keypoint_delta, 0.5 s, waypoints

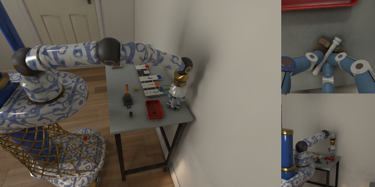R 203 602 560, 1 100 0, 45 -1 89, 5, tips 0 -16 147, 6 3 147, -7 4 147. Base. Camera 620, 2 68 73, 100 -3 0

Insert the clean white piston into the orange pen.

R500494500497499492504499506t500521488i477486480m524486481 B500500500
